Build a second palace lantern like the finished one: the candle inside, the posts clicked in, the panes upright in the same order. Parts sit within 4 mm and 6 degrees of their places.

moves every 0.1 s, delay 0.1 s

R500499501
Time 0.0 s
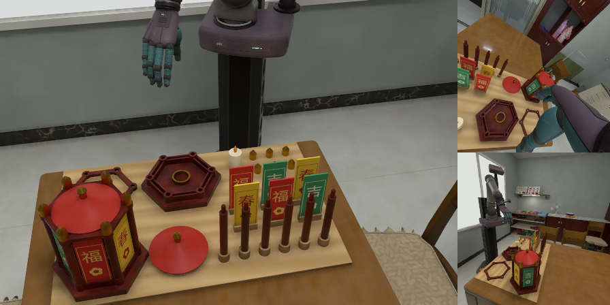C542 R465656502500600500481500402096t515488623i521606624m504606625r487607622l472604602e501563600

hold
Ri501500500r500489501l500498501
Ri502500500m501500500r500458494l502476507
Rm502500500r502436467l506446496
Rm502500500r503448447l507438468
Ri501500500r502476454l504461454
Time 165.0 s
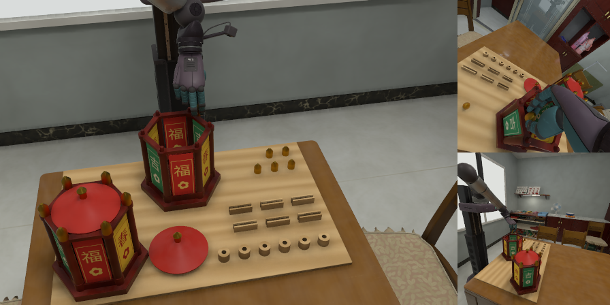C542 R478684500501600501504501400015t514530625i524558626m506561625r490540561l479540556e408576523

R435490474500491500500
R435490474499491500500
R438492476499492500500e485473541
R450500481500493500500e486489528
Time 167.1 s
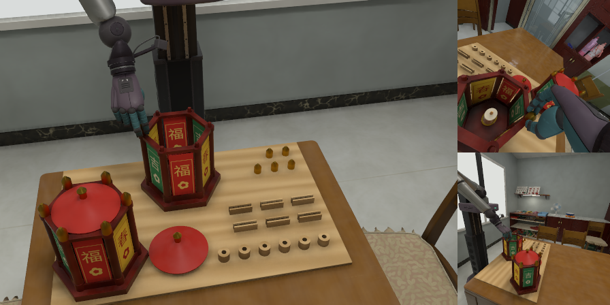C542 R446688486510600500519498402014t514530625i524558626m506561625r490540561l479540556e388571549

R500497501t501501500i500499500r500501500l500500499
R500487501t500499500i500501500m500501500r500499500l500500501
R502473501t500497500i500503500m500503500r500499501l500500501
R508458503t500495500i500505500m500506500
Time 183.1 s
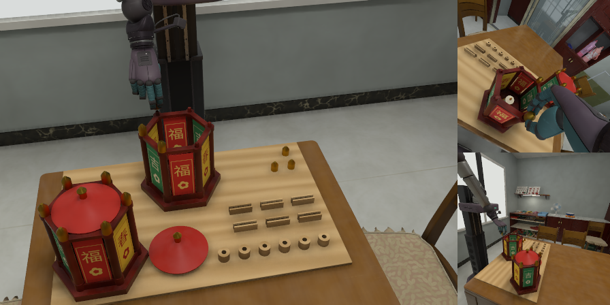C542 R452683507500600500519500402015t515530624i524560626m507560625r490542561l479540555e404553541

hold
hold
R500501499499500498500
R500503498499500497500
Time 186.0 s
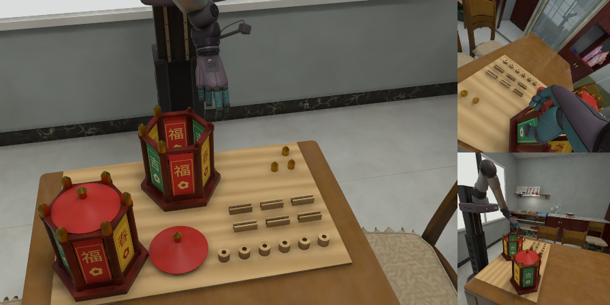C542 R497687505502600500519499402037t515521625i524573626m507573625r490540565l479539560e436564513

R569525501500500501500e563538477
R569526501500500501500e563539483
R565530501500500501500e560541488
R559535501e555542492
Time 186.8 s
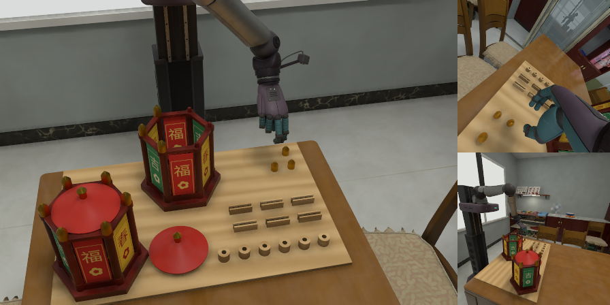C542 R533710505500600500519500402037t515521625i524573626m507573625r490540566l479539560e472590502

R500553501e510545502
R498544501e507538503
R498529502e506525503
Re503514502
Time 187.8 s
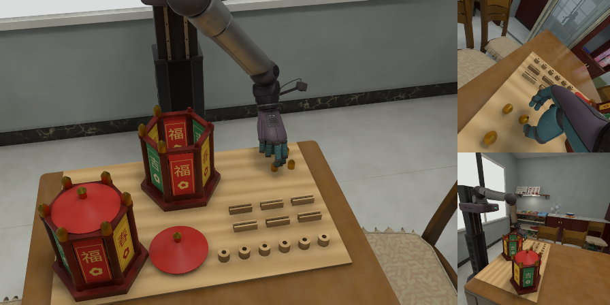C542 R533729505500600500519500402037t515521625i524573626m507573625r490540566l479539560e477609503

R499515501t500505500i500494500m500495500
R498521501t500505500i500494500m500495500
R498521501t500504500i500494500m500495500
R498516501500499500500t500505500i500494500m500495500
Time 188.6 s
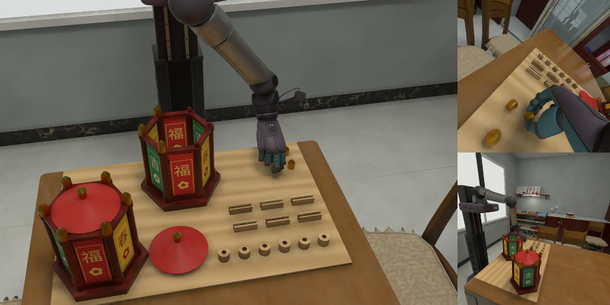C542 R533736505500600500520500402015t515530625i524560626m507561626r490540566l479539560e479615504

R499498501t501506498r500500497l500500498
R499488501i499497499l501500497e496493498
R498475500r500500497e493482496
R489460495r500500497l500501498e484466493
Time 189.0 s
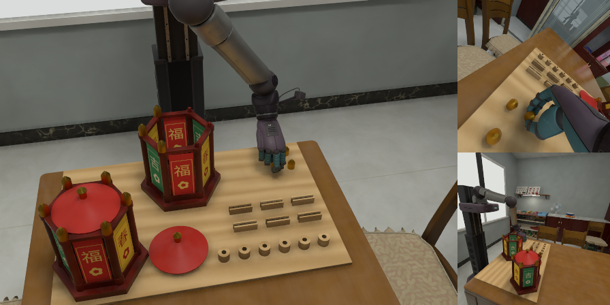C542 R533736505500600500520500402015t515530624i524560626m507561625r490540564l479539558e478614504

R478451488e474454492
R465449481
R457450477
R452452474e454445501
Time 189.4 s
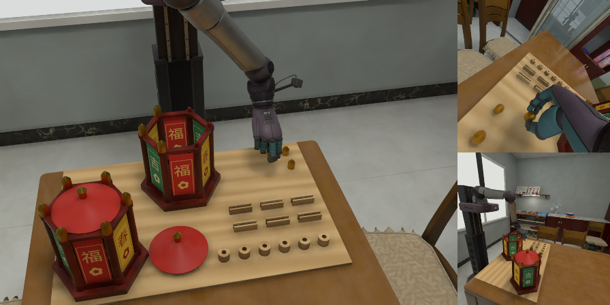C542 R528722502500600500520500402015t515530624i524560626m507561625r490540561l478540556e472602502

R451452473e450443505
R450453473e452444511
R450453473e454443516
R450453473e457443521
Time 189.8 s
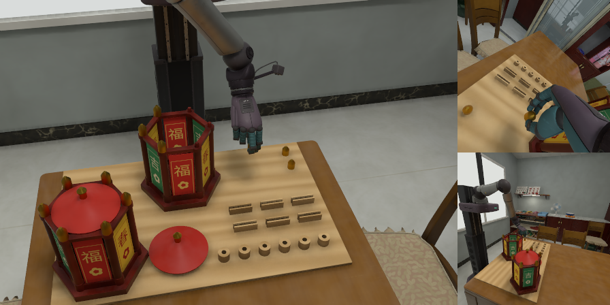C542 R513707493500600500520500402015t515530624i524560626m507561625r490540561l478540556e456584503

R450453473e460443525
R450453473e464444529
R450453473e468446533
R450454473e473448536
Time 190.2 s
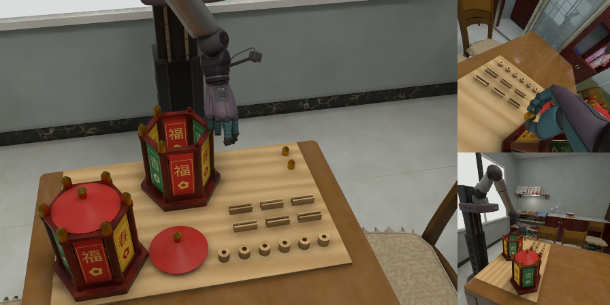C542 R498693484500600500520500402015t515530624i524560626m507561625r490540561l478540556e443566510

R453459474e478456534
R464479481e482478520
R478500488e486501505
R490511495e491512496
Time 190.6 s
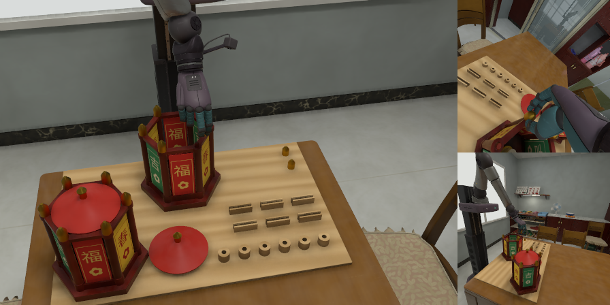C542 R483680476500600500520500402015t515531624i524560626m507561625r490540561l478540556e435552520

Re495510495
hold
hold
hold
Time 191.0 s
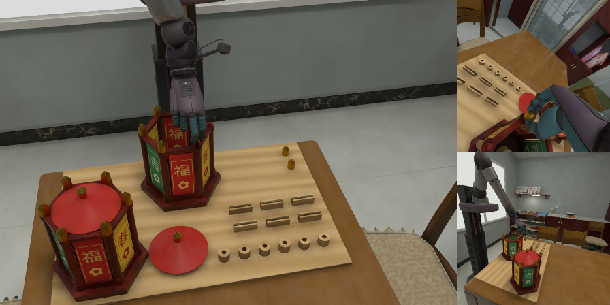C542 R480683474500600500520500402015t515531624i524560626m507561625r490540561l478540556e432554519

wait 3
R499499501
hold
hold
R499504501498500500500
R500509501497500500500
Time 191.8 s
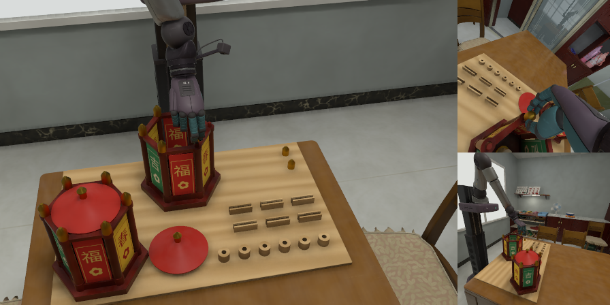C542 R480683474500600500520500402015t515531624i524560626m507561625r490540561l478540556e432554519

R500514501
R500516501498500500500
R500512501
hold
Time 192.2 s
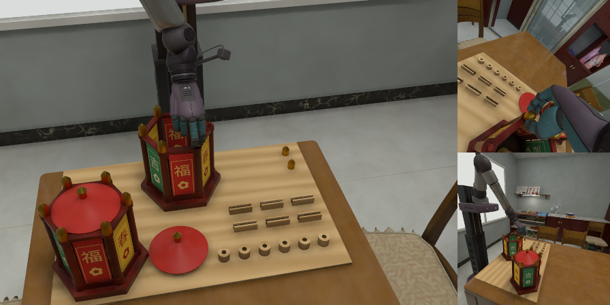C542 R480687474500600497520497402015t515531624i524560626m507561625r490540561l478540556e430559517

hold
hold
Rt500503500i500497499r500501499l500500499
R499498501t500501500i500499500m500499500r500501500l500500499
R499488501t500499500i500501500m500501500r500499500l500500501
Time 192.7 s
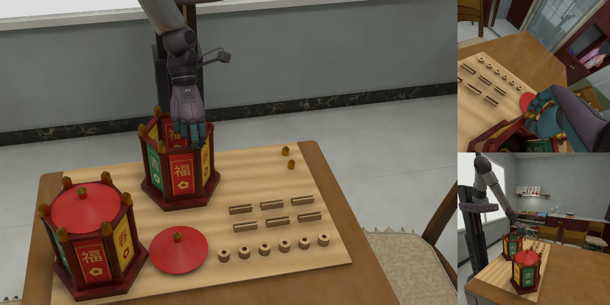C542 R480688474500600497520497402015t515531625i524560626m507561625r490541561l478540555e430561516

R500476502t500497500i499503500m500503500r500499501l500500501
R504461504500501500500t500495500i499505500m500506500e512462519
R510455509500502500500t500490500i500513499m500510500r500500502l500500501e518456522
R522474517500503500500t500493500i500510499l500500502e522475509
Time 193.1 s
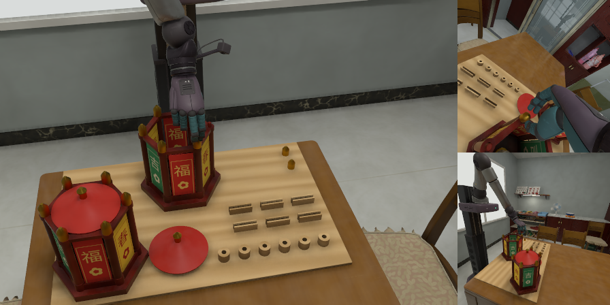C542 R481681474500600497519497402023t515527625i524564626m507566625r490540562l478540556e431555519

R532501526501505500500i500506499r500500502e525501490
R540525532501506500500i500501500r500500502e528527473
R544536534501507500500r500500502l501500501e531542465
R545540535500507500500r500500502l501499502e535550463
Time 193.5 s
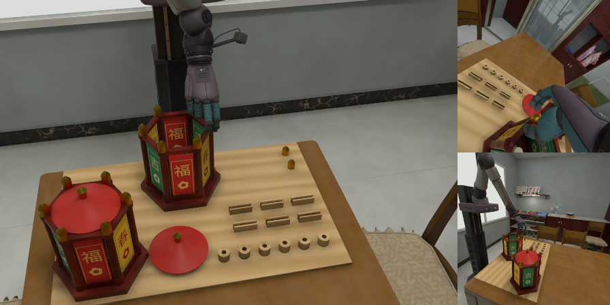C542 R491680482500600498514498401037t515521625i524573625m507572625r490540564l478540558e439552519

R544541536500508500500l501500501e541554466
R544542536500508500500l500499501e543556469
R544542536501508500500
R544541536501507500500
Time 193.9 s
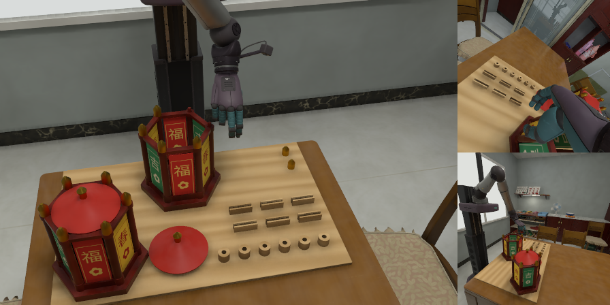C542 R505694493500600498506498400037t515521625i524573625m507572625r490540566l479539559e450568508

R544541536500507500500
R544541536500507500500
R544541536500507500500e551559497
R544541536500507500500
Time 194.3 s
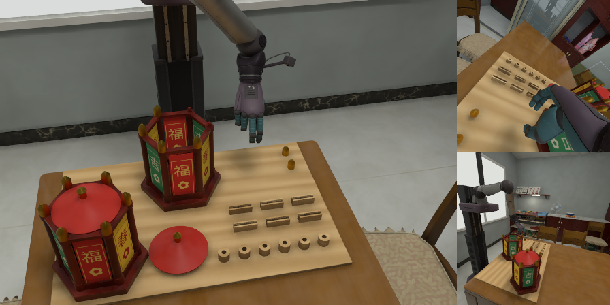C542 R519707504500600499498499400037t515521625i524573625m507572625r490540566l478539560e467586502

R543541536501507500500
R543541535501507500500
R541539534501507500500
R535533529500506499500
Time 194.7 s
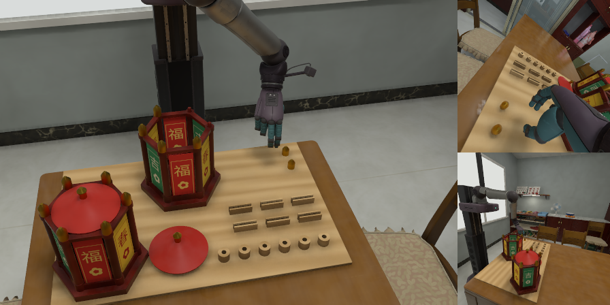C542 R533720515499600500490500401037t515521625i524573625m507572625r490540566l478539560e483604504

R527526523500505499500
R517516515
R508508508
hold
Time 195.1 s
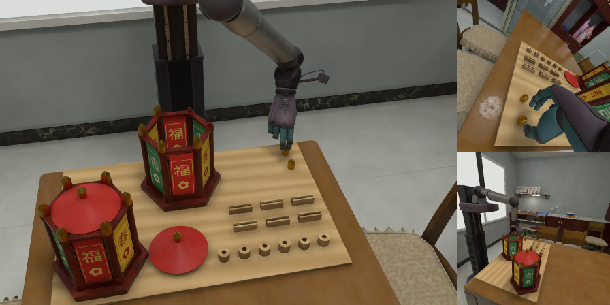C542 R542728522500600500485500401037t515521625i524573625m507572625r490540566l478539560e494615509

hold
hold
R499507501t500506500i500495500m500495500
R499515501e502514504
R499521502t500506500i500495500m500495500e502518505
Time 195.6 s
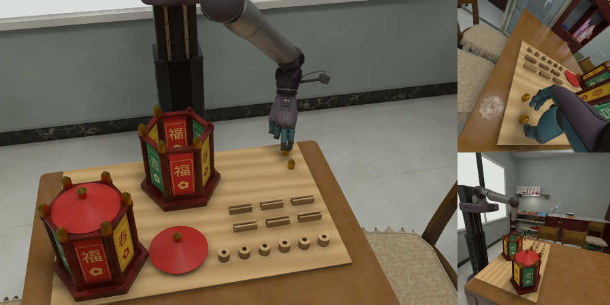C542 R542729522500600500484500401035t515522625i524572625m507572625r490540566l478539560e495616510

R499522502t500505500i500495500m500495500e501518505
R499516501t500505500i500495500m500495500
Rt500505500i500495500m500495500
Rt500505500i500494500m500495500
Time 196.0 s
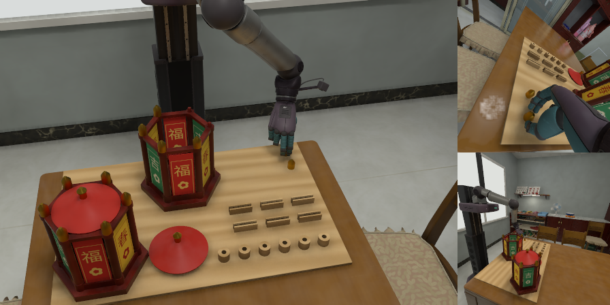C542 R542736522500600500484500401021t515529625i524565626m507565625r490540566l478539560e496621511

Rt500503500i500495500m500498500
Rt500500499i500494500m499500500
R498498501t500505498i499498499m499498499
R497489501t501507498m500497499r500501498l501501498
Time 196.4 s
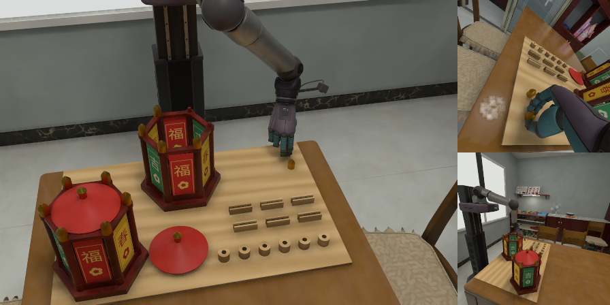C542 R542736522500600500485500401016t515530625i524560626m507562626r490540566l478539560e496622512

R493478500500499500500m500497499r500500497
R481467498500497500500l501500497
R467460495500495500500i500497499r500500497l500500498
R454457493500494500500
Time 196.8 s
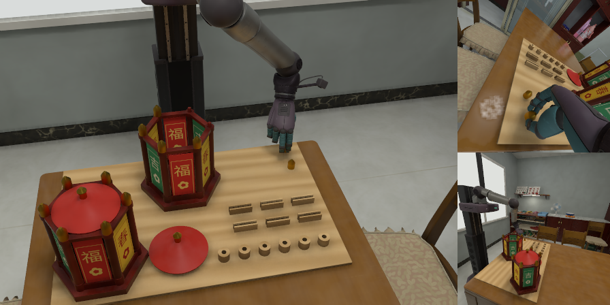C542 R541731522500600500486500401015t515532624i524561626m506562626r490540563l479540558e494618510

R448456492500493500500e458454482
R446456492500492500500t500505499r499501499l500501499e454452484
R446456493500492501500e453451489
R446456493500492501500e452447493
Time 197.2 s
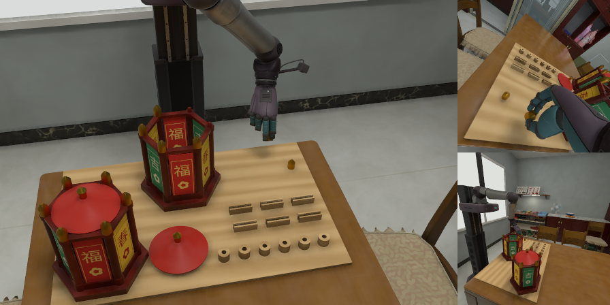C542 R526718519500600500493500400015t515532624i524561625m506562626r490541561l479540556e482603504

R446456493500493501500e451446498
R446456493500493500500e448443503
R446456493500493500500e446441509
R446456493500492500500
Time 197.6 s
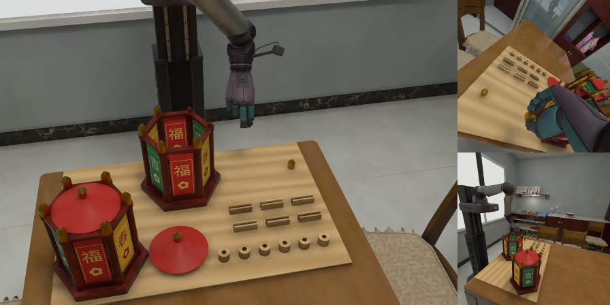C542 R509704517500600500501500400015t515532624i524561625m506562626r490541561l478540555e467587502

R446456493500492500500
R447456493500492500500
R446457493500493500500
R446461493500492500500e447438547
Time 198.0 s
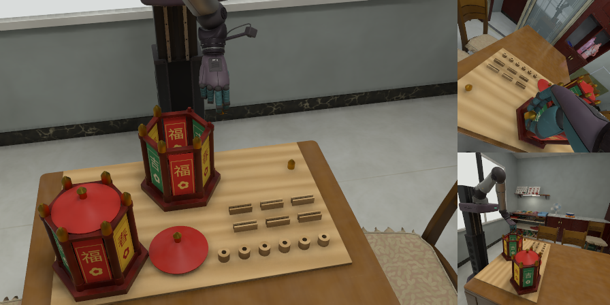C542 R493690514500600500510500401015t515532624i524561625m506562626r490541561l478540555e449566508

R447469493500493500500e449449548
R460487495500494500500e460476531
R474505498e473501510
R488512500e485513497
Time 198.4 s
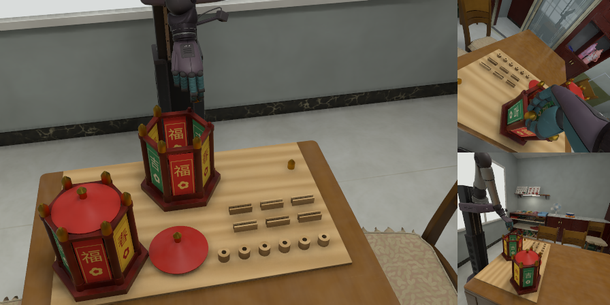C542 R477680511500600500518500402015t515532624i524561625m506562626r490541561l478540555e433550522

Re493511495
hold
hold
R500500501
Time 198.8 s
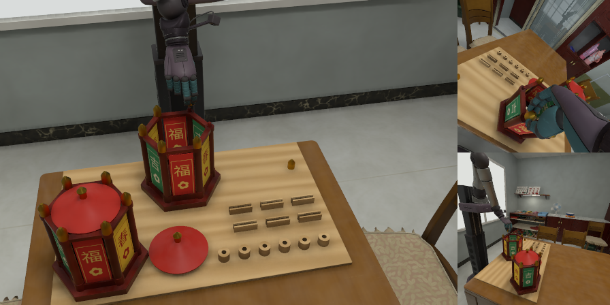C542 R474683511500600500519500402015t515532624i524561625m506562626r490541561l478540555e430553521

hold
hold
hold
R501501500499500503500
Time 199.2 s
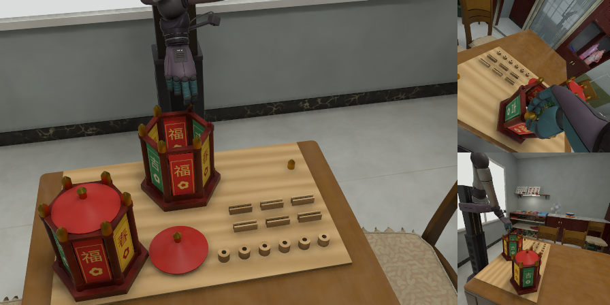C542 R474683511500600500519500402015t515532624i524561625m506562626r490541561l478540555e430553521

R501503500498500505500
R502506499498500506500
R501510500499500505500
R500512501
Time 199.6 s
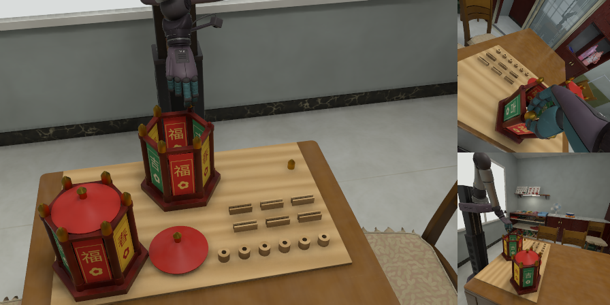C542 R474684510496600498519499402015t515532624i524561625m506562626r490541561l478540555e433554519

R500514501
hold
R500506501
hold
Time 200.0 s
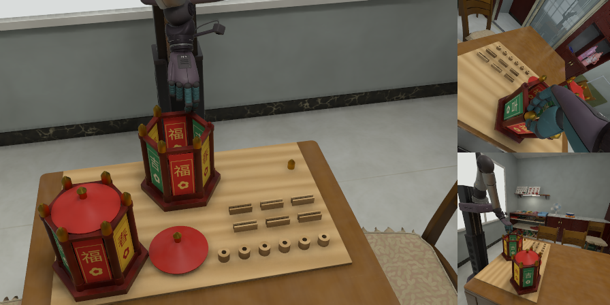C542 R474688510494600498519500402015t515532624i524561625m506562626r490541561l478540555e435559516

hold
Rt502505499m500496499
hold
Rt501504499i499498500m500497499
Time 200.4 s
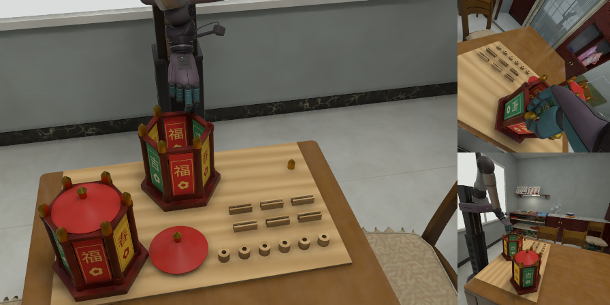C542 R474688510494600498519499402014t515532624i524561625m506562625r490541561l478540555e435559515

Rt500501500i500499500m500499500
R500497501t499499500i500501500m500502500
R500487501t499497500i500503500m500504500
R501474501t499495500i500506500m500506500
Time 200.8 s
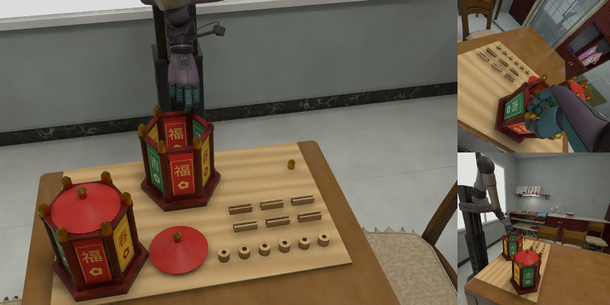C542 R474688510494600498519499402016t516531625i524561626m506562626r490541561l478540555e435559515

R506461501t500490500i500511500m500510500r500500502l500500502e509455527
R514458501t500492500m500507500r500499503l500499503e517452530
R529480500t500495500
R542507499500500499500r500499503l501499502
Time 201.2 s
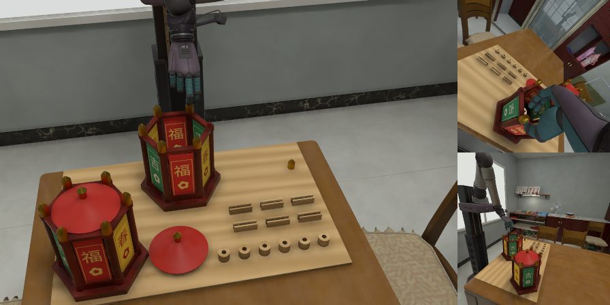C542 R476679510494600498519499402034t515522625i524571626m506571626r490541562l478540557e437547522

R552531498r500500502
R555542497500500498500r500500502l501500501
R556545498e545561461
R556546499500500498500e545561468
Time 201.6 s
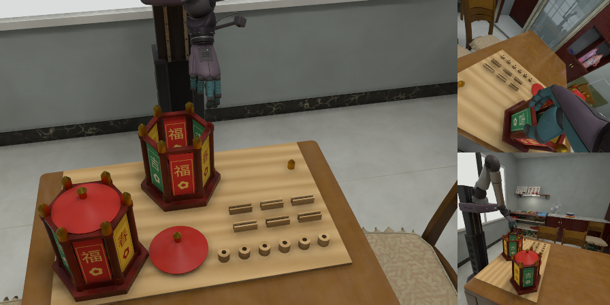C542 R490684509495600498519499402037t515521625i524573626m506572626r490540565l479539559e450555514

R556546500e546559475
R556546499e546556481
R557546499500500499500
R556545499500500498500
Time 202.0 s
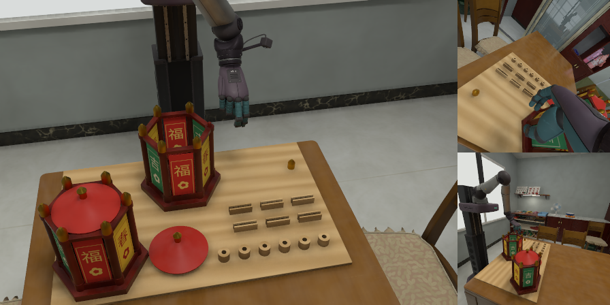C542 R508699508496600499519499402037t515521625i524573626m506572626r490540566l479539559e464574505

R556545499
R555545498500499498500
R555545498
R553543498501500498500
